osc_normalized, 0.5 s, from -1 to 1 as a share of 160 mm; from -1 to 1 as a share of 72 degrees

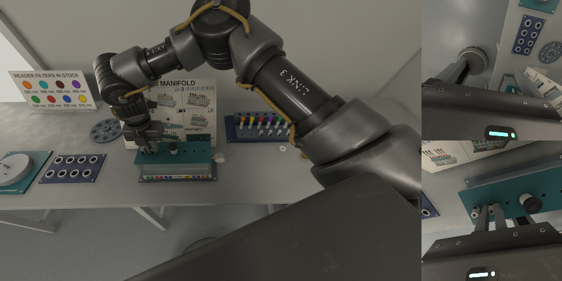R 506 47 150, 0 1 -100, -35 -94 -1, 13. L 421 420 380, -1 0 -100, 92 -39 0, 110. Base. Head -21 52. Camera 121 -27 622, 57 -22 -79, -36 -93 0

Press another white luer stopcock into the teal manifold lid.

[0.000, 0.002, 0.087, 0.004, -0.002, -0.001, 0.49, 0.000, 0.000, 0.000, 0.000, 0.000, 0.000, -1.00, 0.000, 0.000, 0.000, 0.000, 0.000]
